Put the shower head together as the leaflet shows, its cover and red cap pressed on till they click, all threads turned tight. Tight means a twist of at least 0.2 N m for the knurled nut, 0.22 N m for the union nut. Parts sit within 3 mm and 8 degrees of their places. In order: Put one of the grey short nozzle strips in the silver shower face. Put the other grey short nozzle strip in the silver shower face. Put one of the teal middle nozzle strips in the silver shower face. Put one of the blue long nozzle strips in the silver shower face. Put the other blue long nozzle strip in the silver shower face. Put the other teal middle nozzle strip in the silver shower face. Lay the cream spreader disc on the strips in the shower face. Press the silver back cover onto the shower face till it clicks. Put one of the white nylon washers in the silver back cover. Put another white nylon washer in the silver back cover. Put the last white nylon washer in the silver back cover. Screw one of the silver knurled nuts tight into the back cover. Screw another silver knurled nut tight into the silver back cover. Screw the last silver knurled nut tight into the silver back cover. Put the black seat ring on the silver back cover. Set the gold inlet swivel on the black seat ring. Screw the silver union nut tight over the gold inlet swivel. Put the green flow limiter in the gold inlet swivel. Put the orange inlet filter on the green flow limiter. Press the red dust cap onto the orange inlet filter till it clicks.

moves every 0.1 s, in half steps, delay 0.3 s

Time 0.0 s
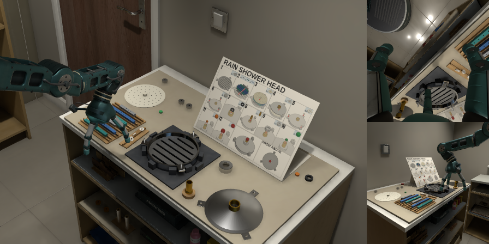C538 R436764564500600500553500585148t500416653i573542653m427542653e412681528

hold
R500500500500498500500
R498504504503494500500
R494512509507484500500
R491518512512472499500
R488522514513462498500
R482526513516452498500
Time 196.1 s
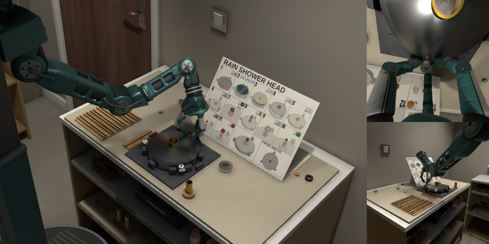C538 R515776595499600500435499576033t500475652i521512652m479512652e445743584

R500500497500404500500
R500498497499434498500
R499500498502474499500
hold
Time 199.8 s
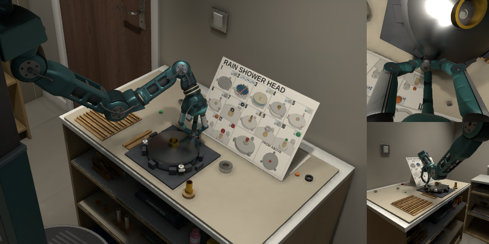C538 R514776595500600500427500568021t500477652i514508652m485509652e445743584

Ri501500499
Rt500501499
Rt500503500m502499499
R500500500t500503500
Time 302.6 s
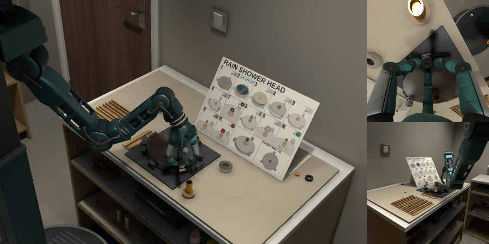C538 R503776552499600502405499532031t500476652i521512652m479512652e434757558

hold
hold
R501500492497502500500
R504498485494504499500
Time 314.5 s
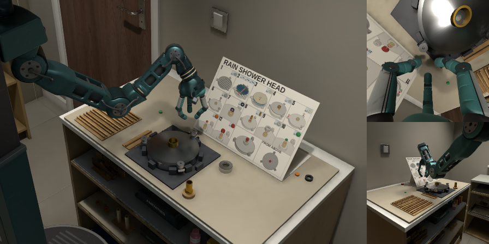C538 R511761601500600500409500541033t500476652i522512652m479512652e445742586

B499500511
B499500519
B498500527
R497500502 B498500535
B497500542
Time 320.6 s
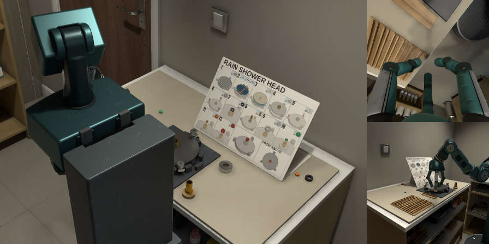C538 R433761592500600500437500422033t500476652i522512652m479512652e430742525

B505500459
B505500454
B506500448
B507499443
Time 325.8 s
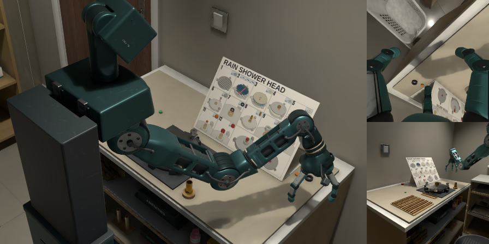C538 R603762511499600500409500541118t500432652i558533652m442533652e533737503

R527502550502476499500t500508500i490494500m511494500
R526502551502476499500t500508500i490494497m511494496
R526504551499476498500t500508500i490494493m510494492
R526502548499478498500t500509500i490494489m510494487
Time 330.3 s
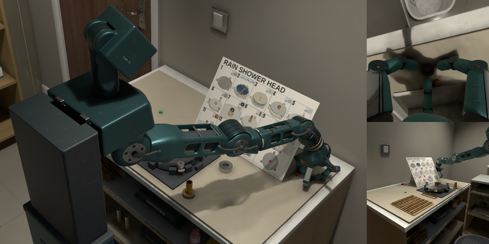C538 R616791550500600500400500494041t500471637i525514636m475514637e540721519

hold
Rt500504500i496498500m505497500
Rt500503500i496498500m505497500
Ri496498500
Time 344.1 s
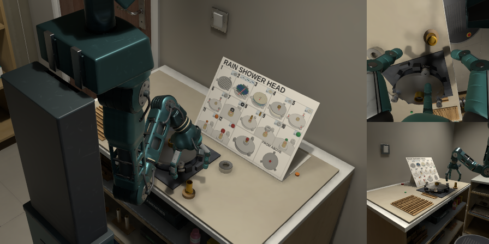C538 R507768537500600500400500503102t500436653i550529653m451528653e468742484

R508502471500504500500t500509500i490494500m510494500
R508502474t500509500i489494500m510494500
R506504478t500510500i489494500m511494500
R504508485t500512500i489494500m510494500
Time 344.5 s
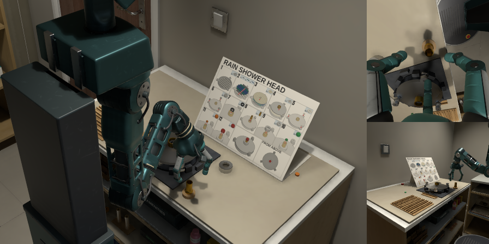C538 R509768531500600500400500506077t500447653i538522653m463521653e466742480

R502510493t500512500i495497500m505497500
R503510498t500513500i496497500m504498500
R500510497500502500500i499499500m501499500
R499508498t500511496i484491493m516491493
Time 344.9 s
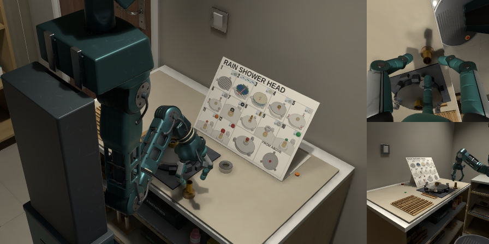C538 R510770527500600500400500506050t500460653i526515653m474515653e464742477

R500502500t500503500i499499500m501499500
Rt500508498i492495497m508496497
Rt500518493i482490490m518490490
R500502500t500500501i505503502m495503502
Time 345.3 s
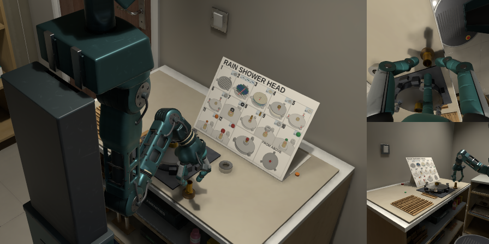C538 R510771527500600500400500507028t500472651i517510650m483510650e464742476

R500512500i510506504
R502524499
R502532499
R501534502
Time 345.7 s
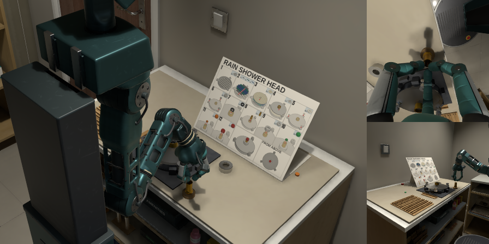C538 R510772527500600500400500507025t500477651i517510650m483510650e464742475

R501528502
R500518500
hold
hold
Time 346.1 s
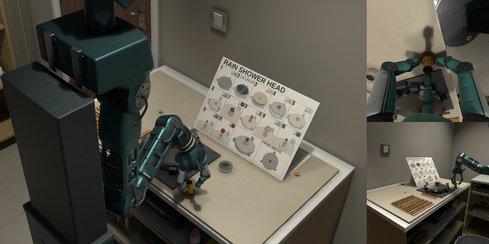C538 R511779527500600500400500507038t500473653i524514652m476514653e463741473

R500500500
hold
Rt500503500i498499500m503498500
Rt500506500i496498500m505497500
hold
Rt500506500i496498500m505497500
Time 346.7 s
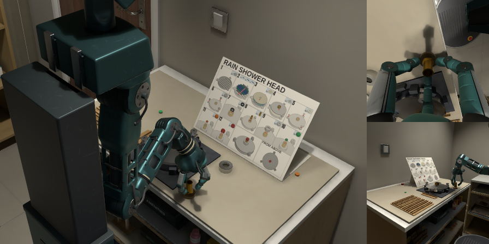C538 R511780527500600500400500507036t500474653i523513652m477513653e462741473

Rt500506500i496498500m505497500
Rt500506500i496498500m505497500
Rt500506500i496498500m505497500
Rt500501500i496497500m505497500
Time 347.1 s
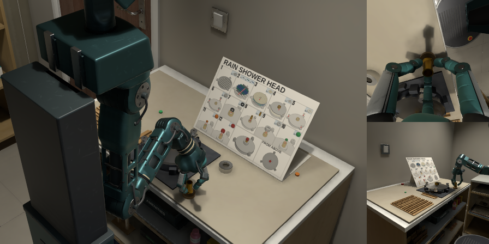C538 R511780527500600500400500507024t500481653i519511652m483510653e462741473

Ri496497500m501500499
Rt500506497i494497497m507496496
Rt500512494i489494493m513492492
hold
hold
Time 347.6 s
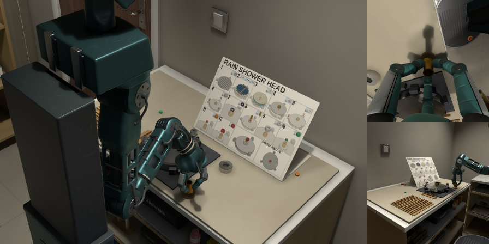C538 R511780527500600500400500507019t500483653i516509653m485509653e462741473

Rt500510496
Ri489494495
hold
hold
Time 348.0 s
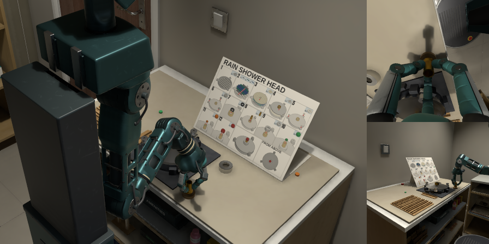C538 R511780527500600500400500507016t500485652i515509652m486508652e462741473

hold
R500486500
R500470500
R498452501
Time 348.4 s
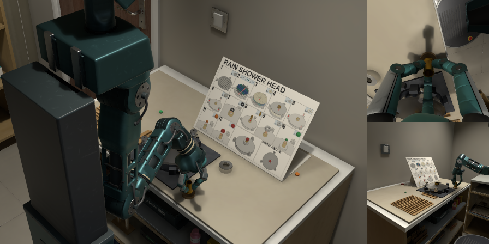C538 R511780527500600500400500507016t500485653i516509652m486508652e462741473

R496440508500498500500i488493494m513492493
R489440536500494500500t500512494i487492493m515491492
R482448563500490500500t500513494i485491492m516490491
R475464584500488500500t500514493i484491491m517490490
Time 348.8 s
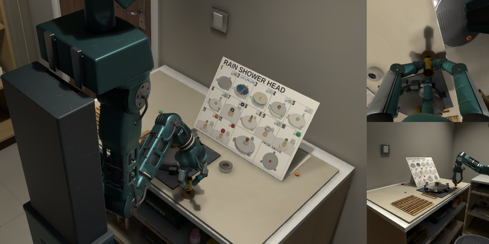C538 R510772527500600500400500507016t500485653i515509652m486508652e464742476

R474478592500486500500
R472484593500484500500
R471484592500486500500
R471484592501486502500
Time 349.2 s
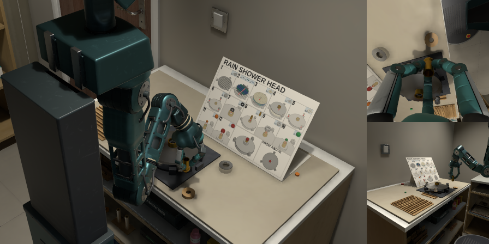C538 R506763542501600500400501499016t500485652i515509652m486508652e470741492

R473486590501486502500
R475492586503486500500
R478500574502488499500
R486512545
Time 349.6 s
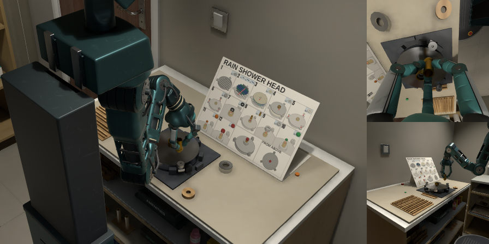C538 R500759562501600500401501487016t500485652i515509652m486508652e472738508

R495522516503498500500
R500516503
hold
hold
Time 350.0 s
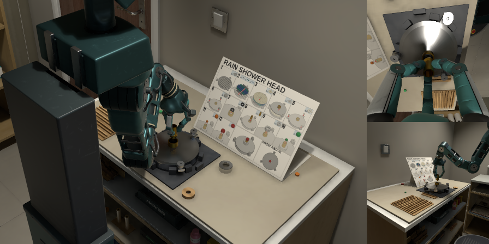C538 R496761576501600500402501481016t500485652i515509652m486508652e471736514

hold
R499504498
R499506498
R500510497
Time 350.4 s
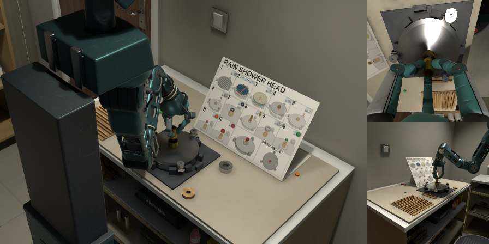C538 R496762576501600501402501481016t500485652i515509652m486508652e471736514

R500514497
R500514500
R500514503
R500514500
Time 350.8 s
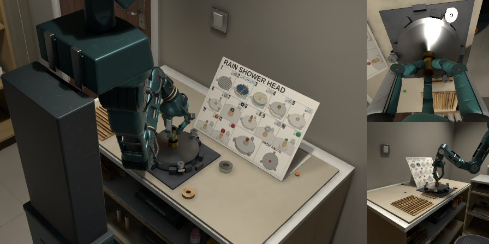C538 R496764575501600501402501481016t500485652i515509652m486508652e471736512

R500512500
R500508500
hold
hold
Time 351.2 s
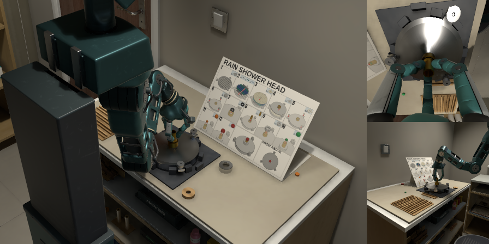C538 R496767575501600501402501481016t500485652i515509652m486508652e471737511

Rt500510495i488493493m512492493
Rt500503498i496497498m504497498
Rt500499500i501500500m499500500
Rt500499500i501501500
Rt500499500i502501500m499501500
Rt500498500i502501500m498501500
Rt500493500i505503500m495503500
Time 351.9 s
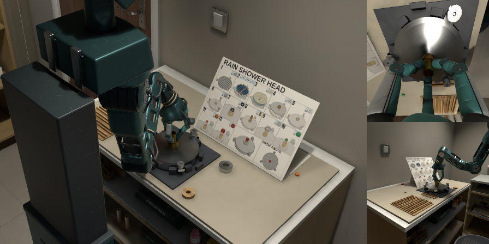C538 R496768575501600501402501481020t500483653i517510652m484509653e471737511

Rt500490500i507504500m493504500
Rt500492500i505503500
hold
hold
hold
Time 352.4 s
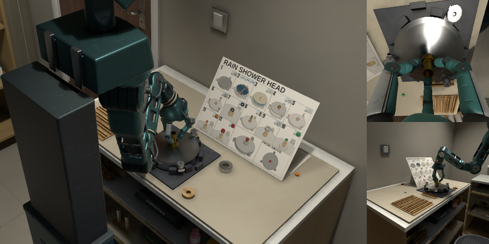C538 R496768575501600501402501481036t500474653i523513652m478513653e471737511

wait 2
R502486499t500495500i504502501m495503500
R502472499t500489500i509505501m490506500
R500460500t500485500i513507500m487508500
R504456499
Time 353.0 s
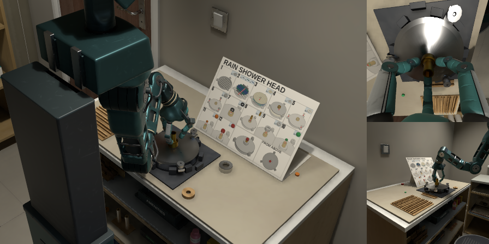C538 R496767575501600501402501481039t500472653i524514652m476514653e471737512

R534464489498502501500
R568474477498504501500
R586486471500506500500
R596496468500508500500
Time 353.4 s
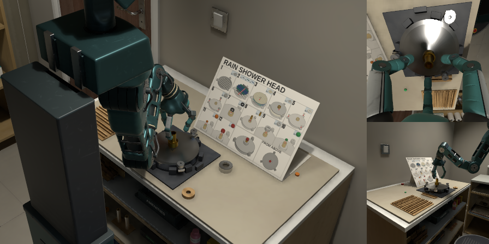C538 R499758574501600501402501481067t500458653i536521652m464521653e473735515

R598500467500508500500
R596500468499508498500
R594502469499508498500
R592510469498508501500
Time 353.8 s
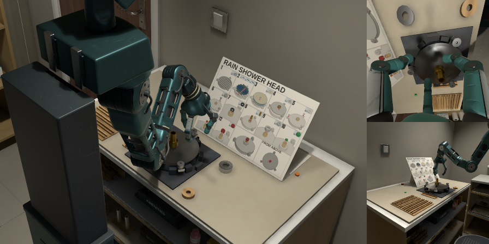C538 R519757567500600501401500487069t500457653i537521652m463521653e480735513

R578532474500506500500
R560556480499504498500
R532574489
R510578497
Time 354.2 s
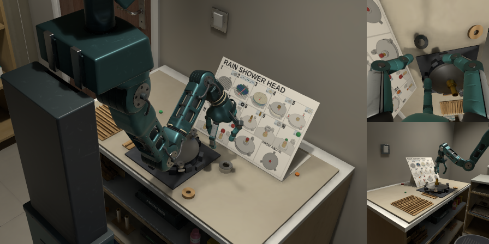C538 R539760561499600500400499492069t500457653i537521652m463521653e488734512

R500562500
R497542500
R498520501502502499500
hold
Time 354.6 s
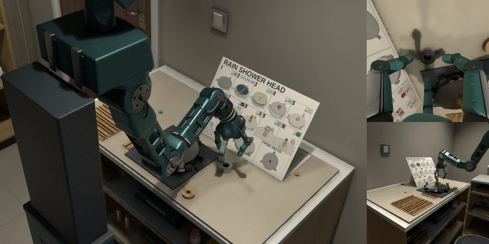C538 R543775559500600499400499493069t500457653i537521652m463521653e487735508

hold
hold
R500512500500508500500
R500526500500516500500
R500532500500518500500
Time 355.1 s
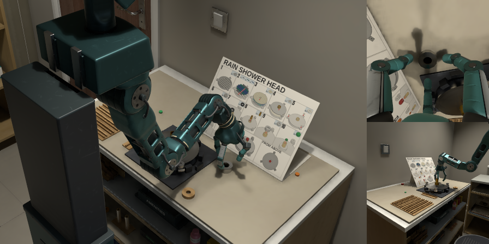C538 R543778559500600500400500494069t500457653i537521652m463521653e487736507

R498534501500514500500
R500526503
R500516500500502500500
R500508500
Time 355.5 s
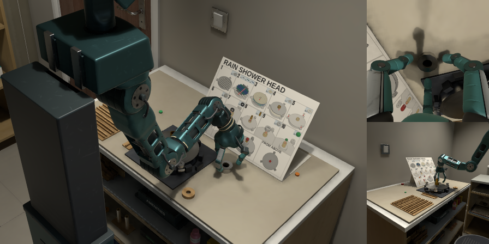C538 R543783559500600500400500504069t500457653i537521652m463521653e487736508

hold
hold
hold
Rt500506500i496498500m505497500
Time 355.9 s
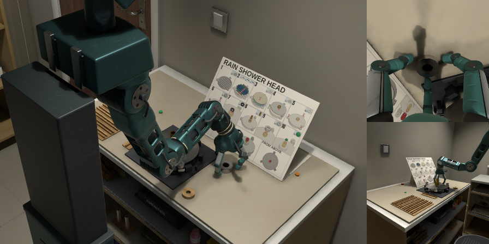C538 R543787559500600500400500506069t500457653i537521652m463521653e487736508

hold
Rt500506500i496498500
Rt500506500i496498500m505497500
Rt500506500i496498500m505497500
Rt500506500i496498500m505497500
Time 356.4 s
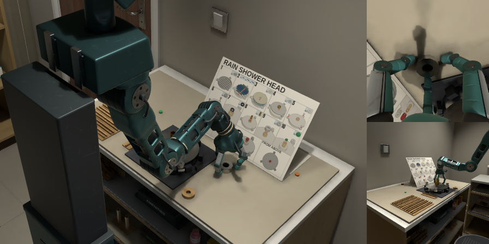C538 R543787560500600500400500506059t500463653i534519652m467519653e487736508

Rt500506500i496498500m505497500
Rt500501500i496498500m505497500
Ri496498500m501499499
Rt500499499i496498500
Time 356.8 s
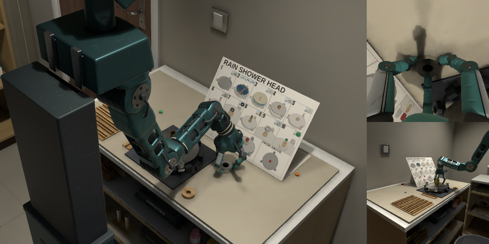C538 R543787560500600500400500506048t500469653i529517652m472516653e487736508

Rt500507498i496497499m507496498
Rt500514496i489493496m515491495
Rt500519493i482489491m522487490
Rt500518493i480488490m523487489
hold
Ri481489491
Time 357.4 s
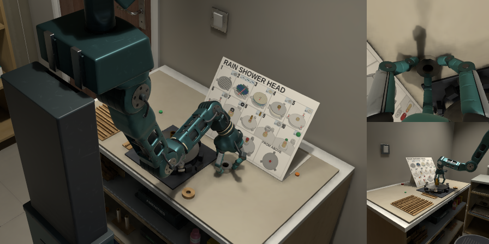C538 R543787560500600500400500506043t500471653i526515652m474515653e487736508

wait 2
R500478500
R500454500
R496428501500498500500
R488412504500492500500
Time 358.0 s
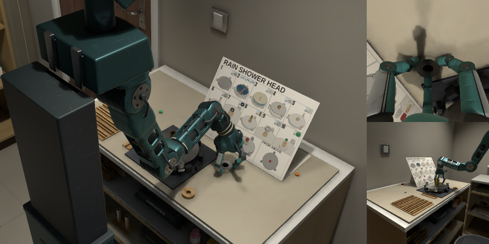C538 R543786559500600500400500506043t500471652i526515652m474515652e487736508

R470420510500480500500
R452440516500470500500
R443460517498464501500
R442474519498462501500
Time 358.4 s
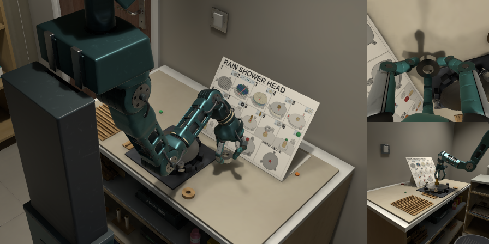C538 R540768561500600500400500499043t500471652i526515652m474515652e487735510

R442482519501464502500
R442486519501464502500
R442486519500462503500
R443486520498462501500
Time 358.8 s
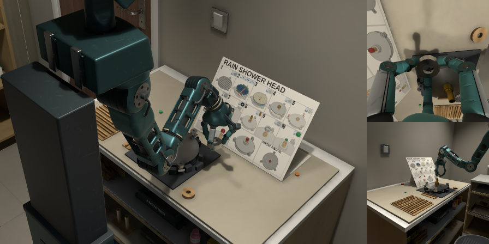C538 R529762564500600500403500474043t500471652i526515652m474515652e482736509

R443486520500464500500m522486489
R443486517501464502500m522486489
R443486517501464502500m522486489
R443486517501464502500m522486489
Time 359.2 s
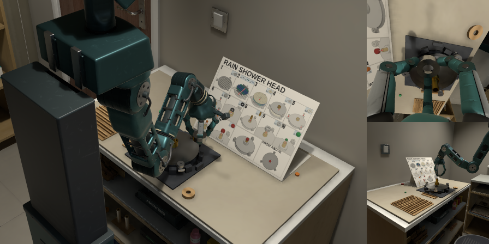C538 R516759569500600499414500448043t500471652i526515652m474515652e478737509

R442490519500464503500m521486489
R446496518500464503500m521486489
R462510513500474500500m521486490
R480522507500488500500m521486490
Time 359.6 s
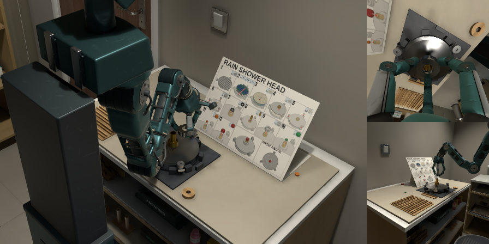C538 R502756573499600500435499424042t500471652i526515652m474515652e475737509

R492518503501496502500m521486490
R499506498m521486490
Rm521486490
Rm521486490
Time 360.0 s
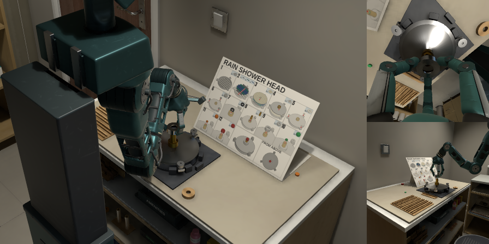C538 R496759575499600499445499417042t500471652i526515652m474515652e474738508

R500502500m521486490
R501516502m521486490
R503530500501500502500m521486490
R502528499m521486490
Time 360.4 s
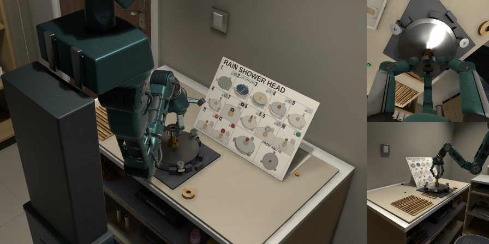C538 R496759575499600500445499417042t500471652i526515652m474515652e474738507

R500520500m521485490
Rm521485490
R499508498m521485490
R500508500m520485490
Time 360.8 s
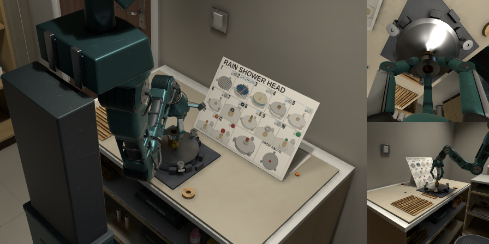C538 R496764575498600500445499417042t500471652i526515652m474515652e473739505

Rm520485490
R500506500m520485490
R500498500m520485490
R500490500m520485490
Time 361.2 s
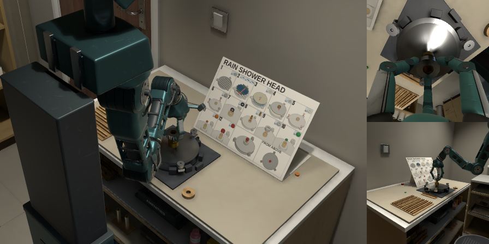C538 R496764575498600501445500417042t500471652i526515652m474515652e473739505

R500490500m520485490
Rm520485490
Rm520485490
Rm520485490
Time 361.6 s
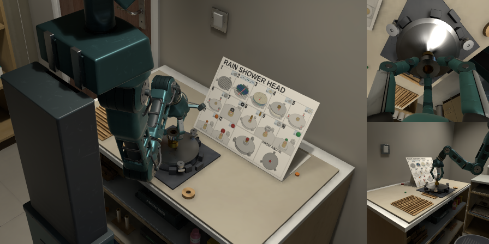C538 R496763575498600500445499417042t500471652i526515652m474515652e473739505

Rm520485490
R498502501m520485490
R498504501499500498500m520485490
R500510500m520485491
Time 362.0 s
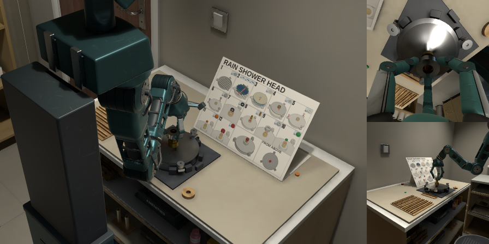C538 R496763575498600500445499417042t500471652i526515652m474515652e473739505

R500512500m520485491
R502508499m520485490
Rm520485490
R500500500m520484490
